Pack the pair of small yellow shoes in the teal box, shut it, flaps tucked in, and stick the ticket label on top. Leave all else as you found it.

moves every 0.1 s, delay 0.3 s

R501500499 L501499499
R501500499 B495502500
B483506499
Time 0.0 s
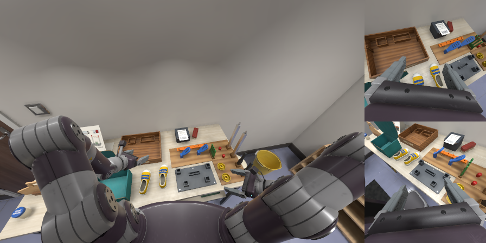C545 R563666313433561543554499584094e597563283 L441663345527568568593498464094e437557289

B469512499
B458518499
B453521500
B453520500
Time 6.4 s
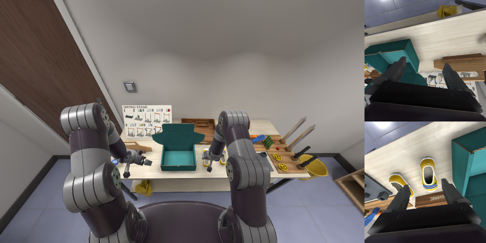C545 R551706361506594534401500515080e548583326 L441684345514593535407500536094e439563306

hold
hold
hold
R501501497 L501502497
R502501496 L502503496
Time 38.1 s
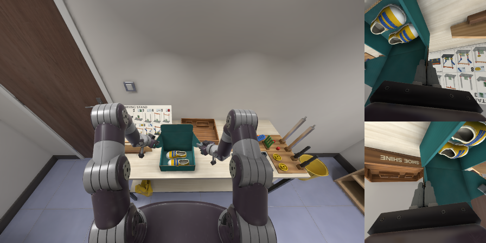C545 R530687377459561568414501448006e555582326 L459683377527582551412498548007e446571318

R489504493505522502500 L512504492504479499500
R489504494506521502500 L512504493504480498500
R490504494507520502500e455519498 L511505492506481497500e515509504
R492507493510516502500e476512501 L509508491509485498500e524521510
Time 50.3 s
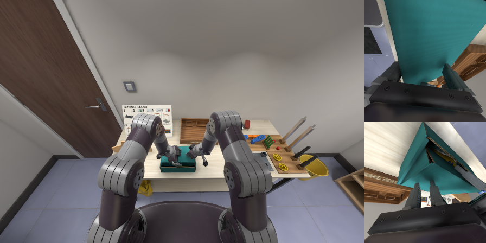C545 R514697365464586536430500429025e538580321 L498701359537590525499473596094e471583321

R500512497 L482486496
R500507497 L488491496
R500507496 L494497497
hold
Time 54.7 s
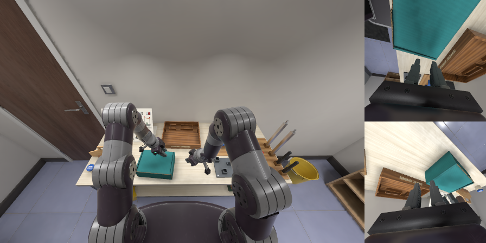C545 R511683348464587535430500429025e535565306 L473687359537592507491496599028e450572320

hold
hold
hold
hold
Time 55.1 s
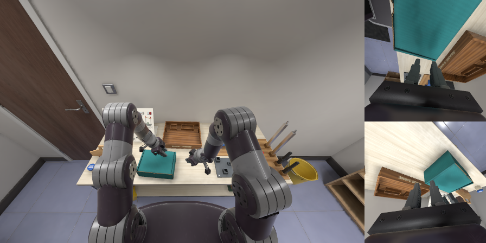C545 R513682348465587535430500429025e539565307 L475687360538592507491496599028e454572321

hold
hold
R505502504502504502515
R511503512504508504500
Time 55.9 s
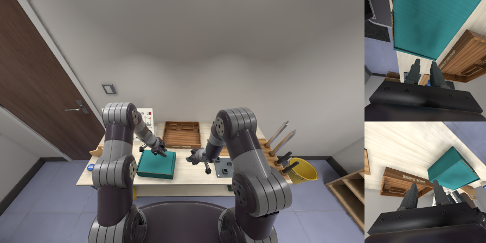C545 R516683352464584542424499435040e539567308 L474687360538592507491496599028e453572321

R533507536512527513500
R533507535512527513500 L500501497
R532507534512527513500
R532507533512527513500
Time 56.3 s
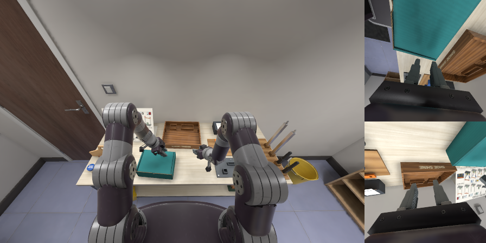C545 R529686369469569565406489466040e547577315 L474687360538592507491496599028e453572321

R532507531512527513500
R531508530511527513500
R530509528510527513500
R529509526510527513500
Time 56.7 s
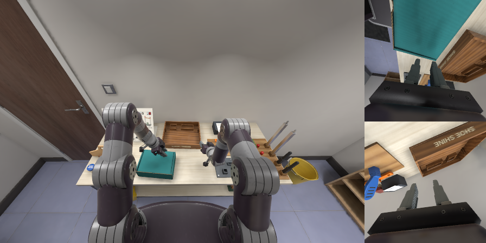C545 R543689384487551585404472502040e550590322 L474687359538592507491496599028e453572321

R529509525510527513500
R528509523509527514500
R526510521508527516500
R525511520507527517500
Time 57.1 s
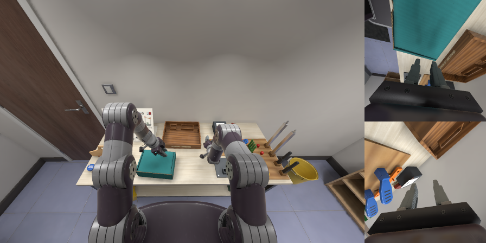C545 R556693398514538592419451532040e549602327 L474687359538592507491496599028e453572320

R523511518506526517500
R521512516506525518500
R520513514507524520500
R519513513506523520500
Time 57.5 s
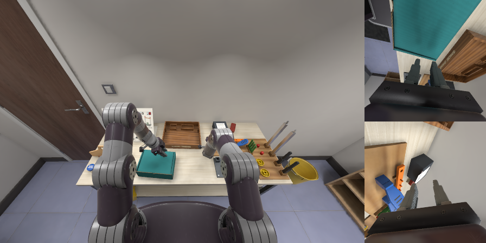C545 R568698408541534585451430552040e545612330 L474687359538592507491496599028e453572320

R517512511506523521500
R514512509507522522500
R512512507507521522500
R509512505506518520500
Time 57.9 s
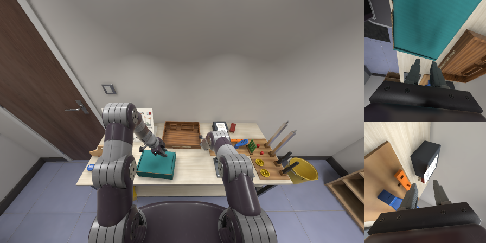C545 R577704415558542570494417555040e545620333 L474687359538592507491496599028e453572320

R506508502505513515500
R504504499503508509500
R502501497502504504500
hold
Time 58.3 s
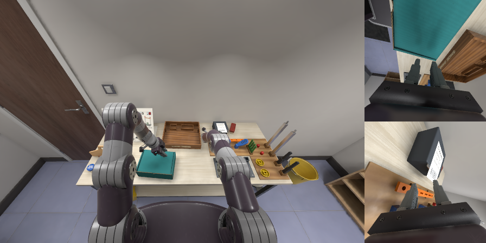C545 R581709420561555557535417543040e547627335 L474687359538592507491496599028e453572320

hold
hold
hold
hold
R501498495
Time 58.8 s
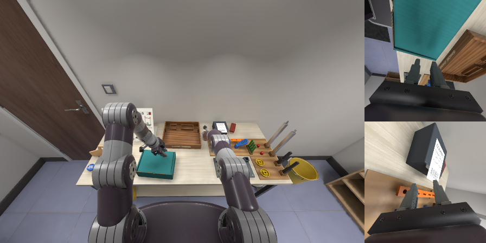C545 R582710421561557555542418539040e548629335 L474687359538592507491496599028e453572320

hold
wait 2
R505498499
R509498503500500501500
R512497506
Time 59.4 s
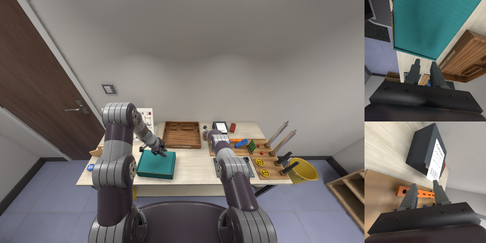C545 R582709421561557555542418539040e548629335 L474687359538592507491496599028e453572320

R514497506499500500500
R510498503499501500500
R505498497
R502497492500500500500
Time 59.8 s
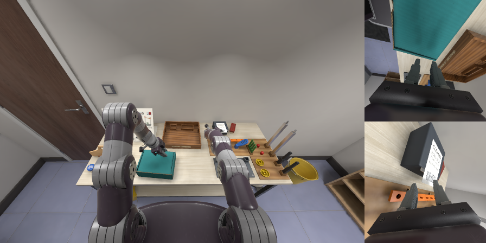C545 R585709425561558555543418539040e550632335 L474687359538592507491496599028e453572320

hold
hold
hold
hold
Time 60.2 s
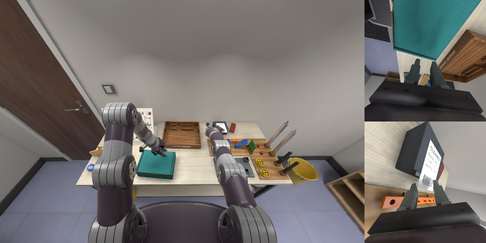C545 R588709428561559553543419540040e551639334 L474687359538592507491496599028e453572320

R500497490500500500460
hold
R500496489
hold
hold
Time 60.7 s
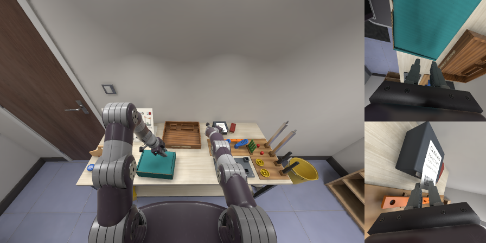C545 R588709428561559553543419540020e551640334 L474687359538592507491496599028e453572320

hold
R500502490499499501500
hold
hold
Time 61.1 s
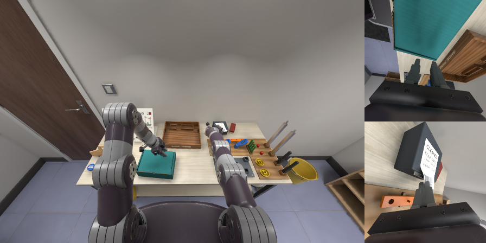C545 R589708429562557554543418538003e551640335 L474687360538592507491496599028e453572321

R500500490500498501500 L495501499
R500498489 L487501499
R500491487499497501500 L474500498
R500482486 L463498497
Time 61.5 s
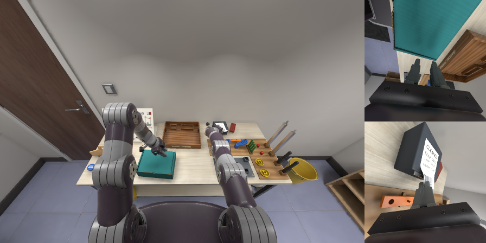C545 R589708429562557554543418538003e551640335 L474687360538592507491496599028e453572321

R499473484500499501500 L456498496
R497467485500498501500e501472498 L454499496e484510505
R490467485500495500500 L456499497
R481471482501492499500 L460499498
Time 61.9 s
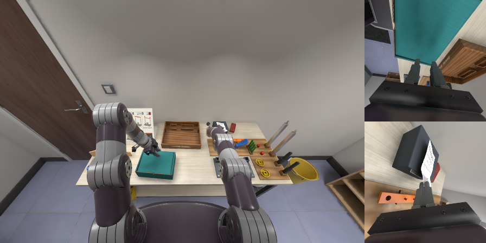C545 R588703426559557556542418539000e552628335 L461687359538592507491496599028e446572319

R469476478502489498500 L471500498
R460481475502485497500 L482501498
R457483473502483497500e485478488 L492501498500500501500e496510506
R456484472502483497500e485481487
